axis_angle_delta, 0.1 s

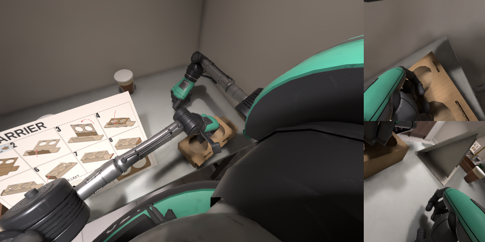R 443 -325 24, -1 9 -100, -19 98 9, 21, tips 17 22 106, 17 71 107, 7 44 74, -10 40 66, -21 39 59. L 244 -304 49, 0 0 -100, -6 100 0, 5, tips 18 -32 106, 18 -60 107, 6 -43 69, -10 -41 62, -22 -40 56. Base. Head -36 54. Camera 79 -43 593, 44 -34 -83, -59 -81 3

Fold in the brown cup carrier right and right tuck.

right position: 0.0 0.0 0.0; gripper: 2.1; thumb: 0.0 0.0 0.0; index: 0.0 0.0 0.0; middle: 0.0 0.0 0.0; ring: 0.0 0.0 0.0; little: 0.0 0.0 0.0
left position: 0.7 1.1 -0.1; rotation: 0.00 0.00 1.00 5.5; gripper: 0.3; thumb: 0.0 -0.1 -0.1; index: 0.0 0.3 -0.1; middle: 0.0 0.0 0.0; ring: 0.0 0.0 0.0; little: 0.1 0.0 -0.1
base: 0.0 0.0 0.0
